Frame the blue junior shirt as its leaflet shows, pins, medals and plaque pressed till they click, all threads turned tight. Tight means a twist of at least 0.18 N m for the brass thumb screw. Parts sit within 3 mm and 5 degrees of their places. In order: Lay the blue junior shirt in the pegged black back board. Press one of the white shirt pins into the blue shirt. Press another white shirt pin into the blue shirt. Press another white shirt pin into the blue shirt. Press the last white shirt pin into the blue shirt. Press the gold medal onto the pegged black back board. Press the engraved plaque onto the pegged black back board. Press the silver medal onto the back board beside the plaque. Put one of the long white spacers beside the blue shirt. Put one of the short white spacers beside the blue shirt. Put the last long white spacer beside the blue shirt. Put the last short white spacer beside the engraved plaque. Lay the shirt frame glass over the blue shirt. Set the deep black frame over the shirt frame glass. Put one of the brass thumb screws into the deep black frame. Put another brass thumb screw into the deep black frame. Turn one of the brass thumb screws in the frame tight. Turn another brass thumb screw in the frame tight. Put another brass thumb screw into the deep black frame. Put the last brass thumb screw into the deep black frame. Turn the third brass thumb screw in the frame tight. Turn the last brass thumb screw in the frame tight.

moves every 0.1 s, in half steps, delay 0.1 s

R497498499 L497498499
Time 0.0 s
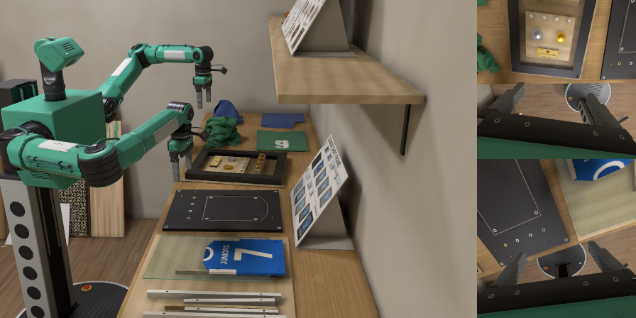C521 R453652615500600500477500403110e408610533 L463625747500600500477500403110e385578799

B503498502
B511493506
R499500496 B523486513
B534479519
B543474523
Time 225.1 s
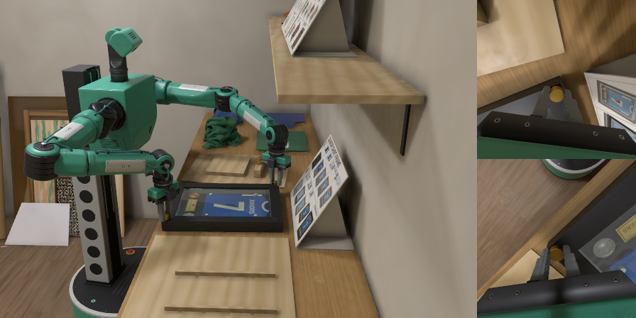C521 R436693612500600501566499575024e354621570 L539692684500600500575500434024e487622760

R498496504498610501500 L499498503499608498500
R499496503500610500500 L499498503499610498500
R499496503501610502500 L499498503499610498500e498506494
R498496504501610502500 L499498503499610498500
R498496504499610503500 L498498501499610498500
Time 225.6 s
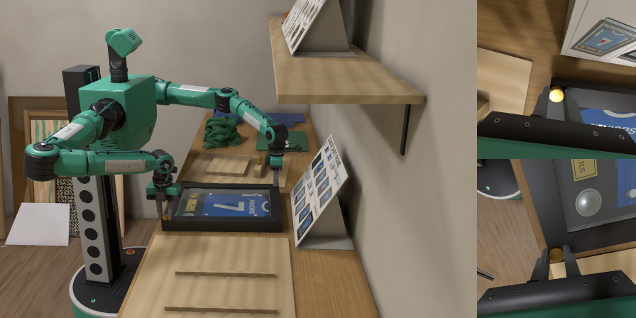C521 R436693612501600500596499471024e354621570 L539693684500600501472501404024e487623761

R498496504499610503500 L498498501498610501500e496506493
R499496503501610502500 L498498501498612501500
R499496503501610502500 L498498501497612499500
R499496503501612502500 L498498501497610499500e500506493
R499496503500612500500 L498498501498610501500
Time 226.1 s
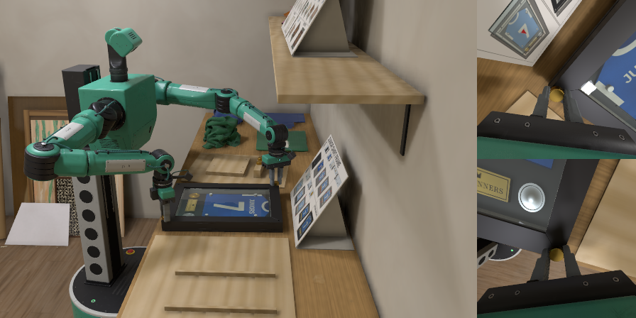C521 R436693612500600500524500403024e354621570 L539693684500600501403500475024e487624761

R499496503500610500500 L498498501500610500500
R499496503500610500500 L498498501498610501500e496502493
R499496503500610500500 L498498501498610501500
R499496503500610500500 L497498502500610500500
R498496501500610500500 L497498502500610500500
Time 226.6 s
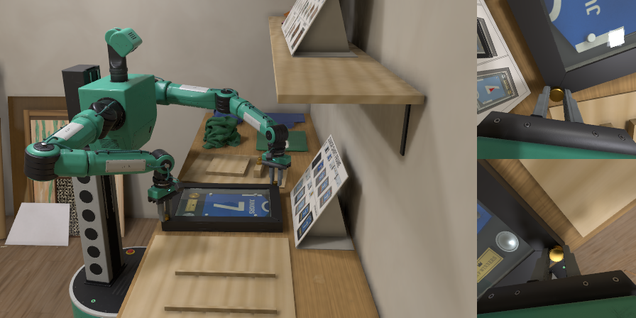C521 R436693612500600500429500430024e354621570 L539693684500600501429500570024e487624761

R498496501500610500500 L497498502500612500500e497502492
R498496501500610500500 L497496502500612500500
R498496501500610500500 L497496502500610500500
R498496501500610500500 L497496502500610500500e497504492
R498496501500610500500 L497496502500610500500
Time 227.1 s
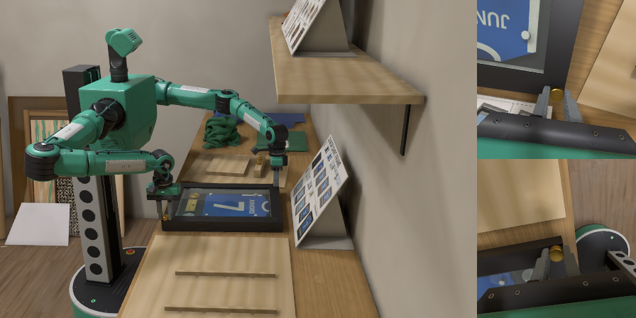C521 R436693612501600500403500525024e354621570 L539693684500600501524499597024e487625761

R498496501500604500500 L497496502500602500500
R498496501500566500500 L497496502500564500500e498500489
Re504500499 L498496504500524500500
hold
hold
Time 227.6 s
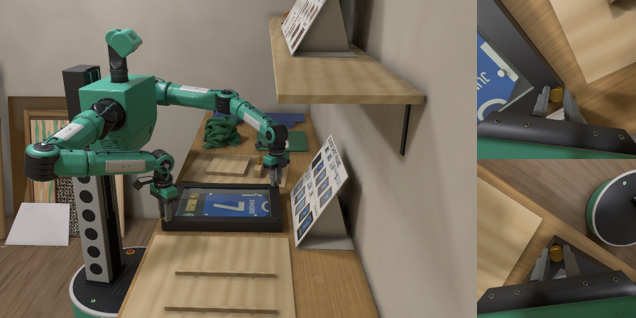C521 R436693612501600500434500575024e354621570 L539693684500600501575499566024e487624761

hold
hold
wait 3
R498496501500500500510 L498496504500500500510
R498496501500494500500 L498496504500492500509
R498498504501454502500 L498496504500454500500
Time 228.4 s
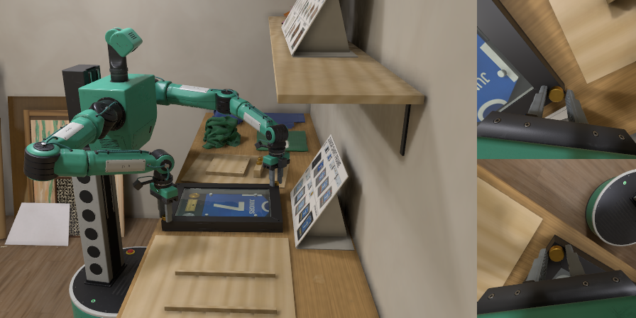C521 R436693612501600500433501574034e354621570 L539692684500600501573499568033e487624761

R498500504500412500500 L497498502500412500500
R499498503500392500500 L498500501498394501500e497498492
R498496501500390500500 L497500502498392501500
R498498501500390500500 L498496504500390500500
R497498502500390500500 L497496502500390500500
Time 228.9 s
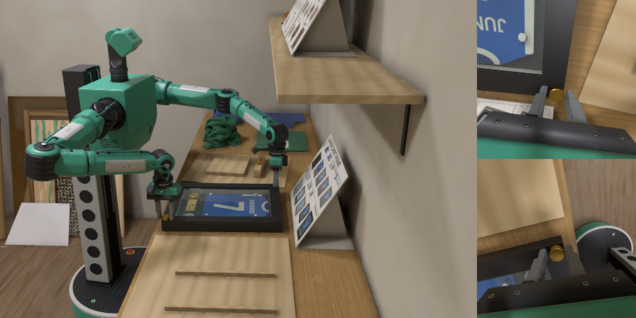C521 R436693612500600500400500500034e354621570 L539693684500600500500500600033e487624761

R498498504500390500500 L498498501500390500500e496496491
R499498503500390500500 L499500503500390500500
R498498501502390499500 L499496503500390500500
R498498501502390499500 L498498504501390502500
R499498503499388498500 L497498502500390500500e498500489
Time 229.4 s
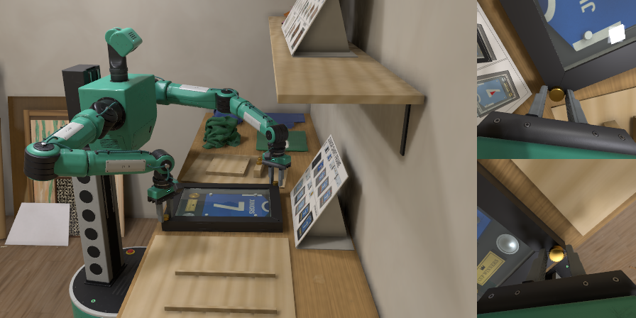C521 R436693612500600501449501414034e354621570 L539693684500600500414500551033e487624761

R499498503499388498500 L497498502500390500500
R497496502500390500500 L498496504500390500500
R497496502500390500500 L498498504500388500500e497496492
R499498503500390500500 L498498501500390500500
R499498503500390500500 L498496501500390500500
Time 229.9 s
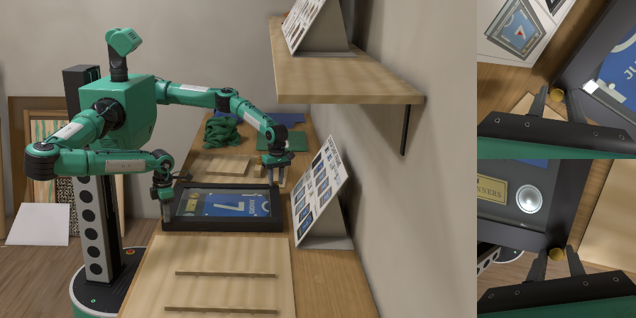C521 R436693612500600501557500418034e354621570 L539692684501600500418501443033e487622761

R498498501499390498500 L497498502500390500500e497502492
R498498501499390498500 L498498504498390501500
R498498501500390500500 L498496504498390501500e498498494
R499498503500390500500 L498498504500390500500
R498498504500390500500 L498498501500390500500
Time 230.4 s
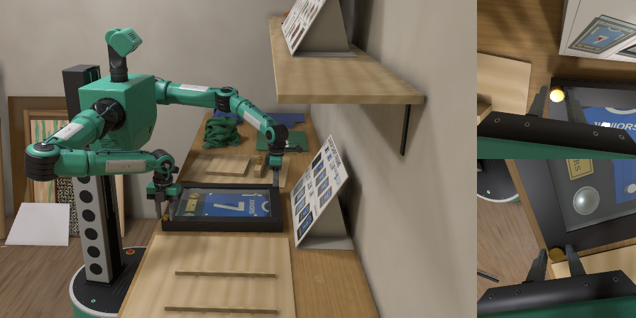C521 R436693612500600500600500496034e354621570 L539692684500600500497500400033e487622761

R497498502500390500500 L498498501500390500500e494496492
R498498501501390497500 L498498504500390500500
R499498503501390497500 L497496502500390500500
R499498503500390500500 L498500504500390500500e497500492
R498498501500390500500 L499498503500390500500
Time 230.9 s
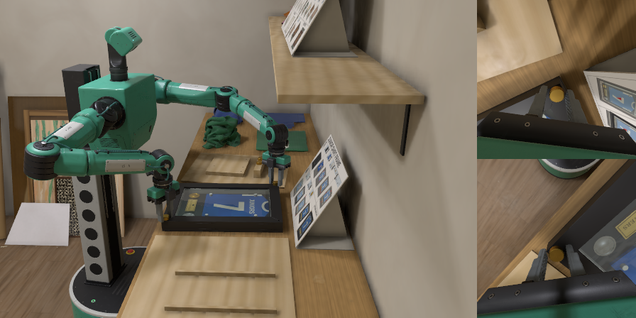C521 R436693612500600500554499584034e354620570 L539692684500600500584500446033e487621760

R498498501500390500500 L498496501500390500500
R498496501499396498466 L497496502500398500467
R499496503500436500500 L497498502500436500500e496498493
R498498504500486500500 L498498504499484498500
R499498503500542500500 L499498503499542498500
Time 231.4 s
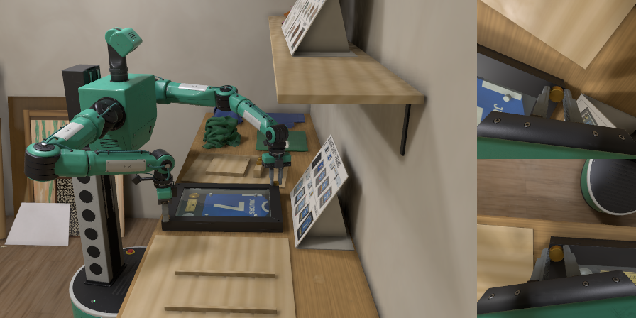C521 R436693612500600500478500598024e354621570 L539692684500600501598500522024e487620760

R499498503500586500500 L498498504500588500500
R499498503500606500500 L498498504500608500500e499510491
R498498501500610500500 L498498504500610500500
R498498501500610500500 L498498504500610500500e497506495
R498498501500610500500 L498498504500610500500
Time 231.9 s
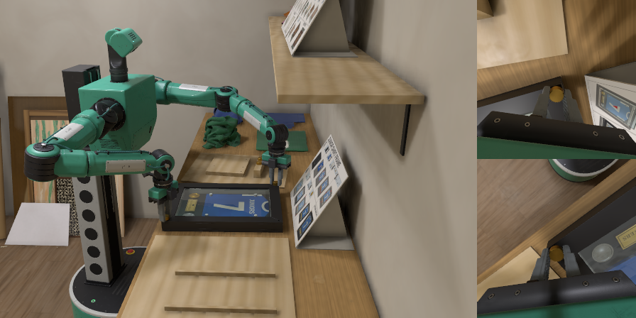C521 R436693612500600500558500582023e354621570 L539692684500600500582500442023e487621760

R498498501500610500500 L498498504500610500500
R498498501500612500500 L498498504500610500500e497506495
R499498503500612500500 L498498504500610500500
R499498503500610500500 L498498504500610500500
R499498503501610502500 L498498504500610500500e497506495
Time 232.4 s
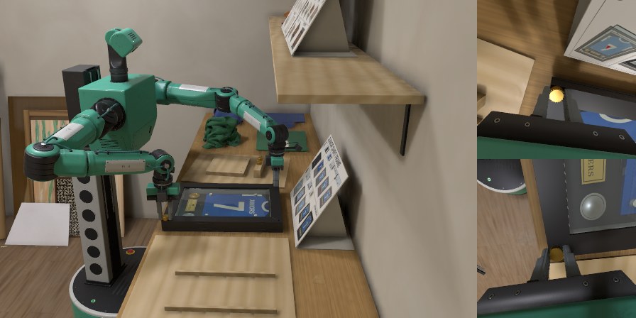C521 R436693612501600500600499492023e354621570 L539693684500600501492501400023e487622760

R498498501501610502500 L498498504500610500500
R498498501499610503500 L498498504500610500500e497502492
R498498501499610503500 L498498504500610500500
R498498501501610502500 L498496504498610501500
R499498503500610500500 L498496504498610501500e498506497
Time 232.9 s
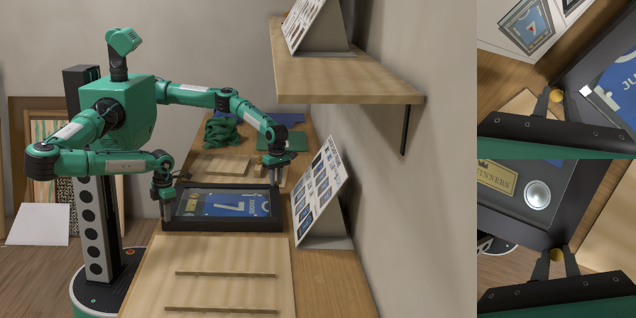C521 R436693612501600500544500410023e354621570 L539693684500600501410501456023e487623761

R499498503501610502500 L498496504500610500500
R499496503501610502500 L498496504500610500500
R498496501500610500500 L498496504500610500500e497500492
R499496503500610500500 L498496504500612500500
R499496503500612500500 L498496504500612500500
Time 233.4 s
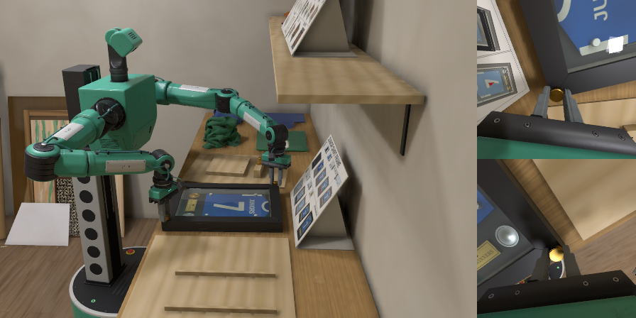C521 R436693612500600500438501422023e354621570 L539693684500600501422500563023e487623761

R499496503500612500500 L498496504500610500500
R499496503500610500500 L499496503500610500500e494502492
R499496503500610500500 L499496503500610500500
R499496503500610500500 L499496503500610500500
R499496503501610502500 L499496503500610500500e496502493
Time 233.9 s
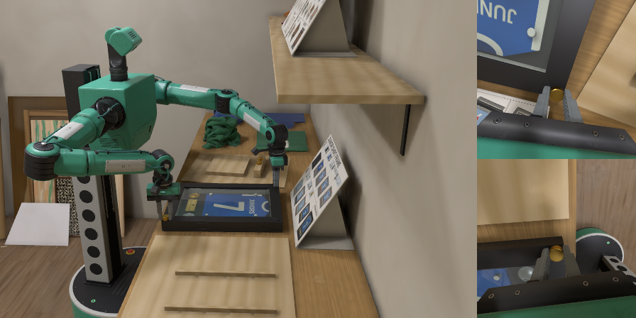C521 R436693612501600500400501504023e354621570 L539693684500600501504499600023e487624761

R499496503501610502500 L499496503500610500500
R499496503498602501500 L499496503500602500500
R499496503498564501500 L499496503500564500500
L499496503500524500500
R499496503500504500500
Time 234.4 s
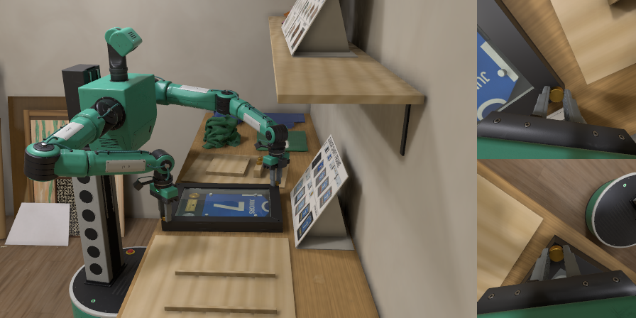C521 R436693612501600500433500574023e354621570 L539693684500600501574499567023e487625761

hold
hold
R499496503500500500510 L499496503500498500510
R499498503500492500500 L499496503498492501500
R497498502500454500500 L499498503498454501500
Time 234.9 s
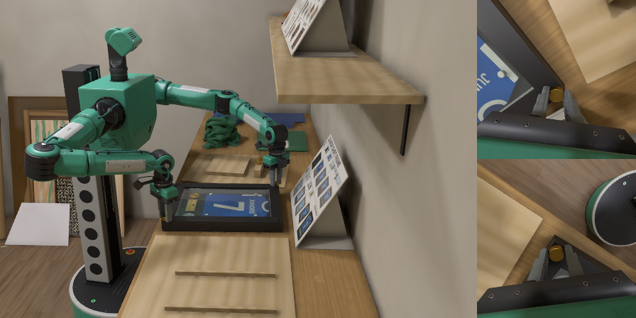C521 R436693612501600500433500574033e354621570 L539693684500600501575499567033e487625761

R497498502500412500500 L497500502500412500500
R497498502500394500500 L496498501500392500500e497500492
R498498501500390500500 L497496502500390500500
R498498501500390500500 L497496502500390500500
R499498503500390500500 L497498502500390500500e497500495
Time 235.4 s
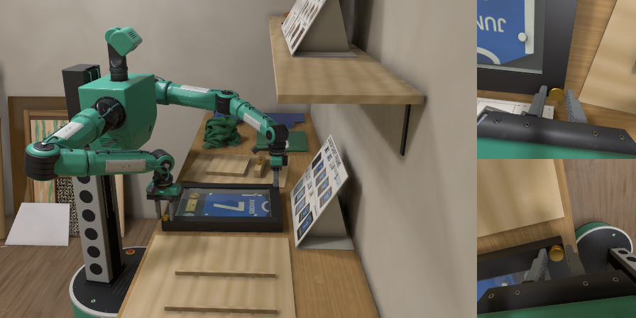C521 R436693612500600500401500489033e354621570 L539693684500600500489500599033e487626762

R499498503500390500500 L499498503500390500500
R498498501500390500500 L499498503500390500500
R497498502500390500500 L497498502500390500500e497500492
R497498502500390500500 L497496502500388500500
R498498501500390500500 L498496504500388500500
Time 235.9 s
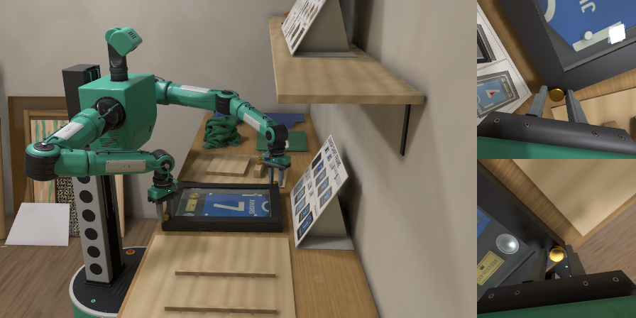C521 R436693612500600500449500414033e354621570 L539693684501600500414500551033e487625761

R499498503500390500500 L498500504500390500500e498498489
R499498503500390500500 L497498502498390501500
R497498502500388500500 L498496501498390501500
R497498502500388500500 L498498504501390502500
R498498504502390499500 L497498502500390500500e498496489
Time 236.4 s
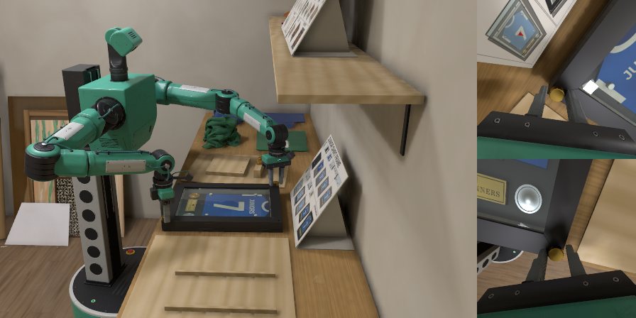C521 R436693611500600500548500413034e354621570 L539693684500600500413500451033e487625762

R499498506502390499500 L498498504500390500500
R499498503499390498500 L499498503500390500500
R499498503499390498500 L498500501500390500500
R498498501500390500500 L497498502500390500500e497498492
R498498501500390500500 L498496504500390500500
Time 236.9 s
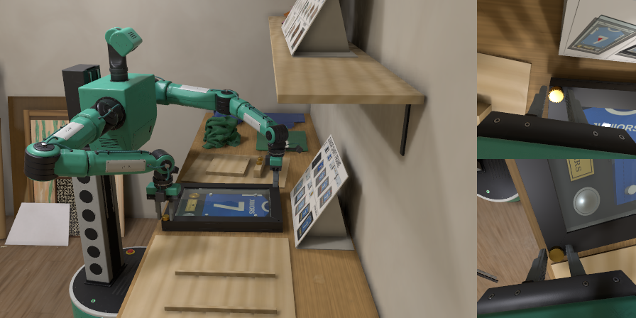C521 R436693612500600500600500497033e354621570 L539693684500600501497501400033e487625761

R498498501500390500500 L498496504500390500500
R498498501500390500500 L498498504498390501500e500502493
R499498503502390499500 L498498504499388498500
R498498504502390499500 L498498501499388498500
R497498502499388498500 L498496501500390500500e494496492
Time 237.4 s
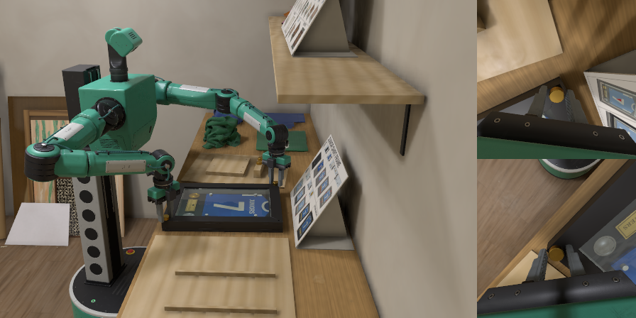C521 R436693612500600501554499584033e354621570 L539693684500600501585500447033e487624761

R498498501499388498500 L499498503500390500500
R498498501500398500467 L498496501500398500466
R499498503500438500500 L497498502500436500500
R499498503500486500500 L498498504500484500500
R499498503500542500500 L498498504500542500500
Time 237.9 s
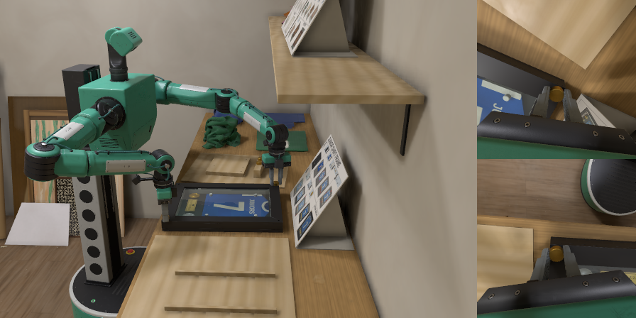C521 R436693612500600500478500598023e354621570 L539693684500600501597500523024e487623761

R499498503500586500500 L498498504499588498500e499498496
R499498503500606500500 L498498504499608498500
R499498503500610500500 L498498504500610500500
R499498503500610500500 L498498504500610500500
R498498501500610500500 L498498504500610500500e497502492
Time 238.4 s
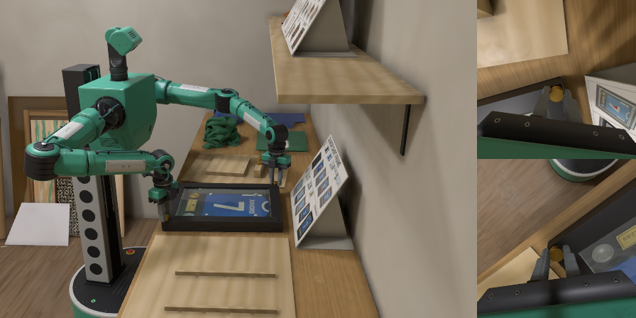C521 R436693612500600501565499576023e354621570 L539693684500600500576500435023e487624761

R498498501500610500500 L498498504500610500500
R498498501498610501500 L498498504500610500500
R498498501498610501500 L498498504500610500500e497504492
R498498501500610500500 L498498504499610498500
R498498501501612502500 L498498504499610498500
